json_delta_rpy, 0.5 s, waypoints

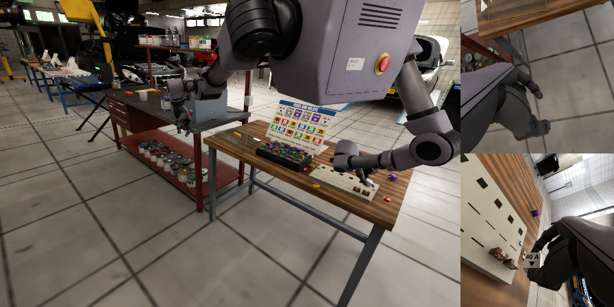R 47 -445 93, -45 -24 -86, 25 -96 14, 10, tips 13 29 123, 22 64 125, 5 44 63, -12 42 56, -28 40 51. L 598 259 217, -46 34 -82, -51 65 56, 24, tips 15 -20 124, 23 -73 125, 5 -44 74, -11 -40 66, -27 -38 59. Base. Camera -421 488 631, 80 -39 -46, -42 -90 4

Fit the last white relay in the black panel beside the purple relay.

{"right": {"position": {"x": 179.3, "y": 6.2, "z": 33.2}, "rotation": {"roll": 14.1, "pitch": -32.6, "yaw": -5.4}, "grip": 0.00, "thumb": {"thumb_x": 7.5, "thumb_y": 30.7, "thumb_z": -12.7}, "index": {"index_x": -2.0, "index_y": -29.1, "index_z": -14.0}, "middle": {"middle_x": 0.0, "middle_y": 0.1, "middle_z": 0.0}, "ring": {"ring_x": 0.2, "ring_y": -0.3, "ring_z": 0.6}, "little": {"little_x": 0.3, "little_y": -0.3, "little_z": 0.4}}, "left": {"position": {"x": 0.1, "y": -0.1, "z": 0.0}, "thumb": {"thumb_x": -0.1, "thumb_y": 0.2, "thumb_z": 0.0}, "index": {"index_x": -0.2, "index_y": -0.2, "index_z": 0.0}, "middle": {"middle_x": 0.0, "middle_y": 0.2, "middle_z": 0.8}, "ring": {"ring_x": 0.0, "ring_y": 0.2, "ring_z": 0.5}, "little": {"little_x": 0.0, "little_y": 0.0, "little_z": -0.6}}, "base": {"forward": 0.2, "left": 0.2, "turn_left": 0.0}}
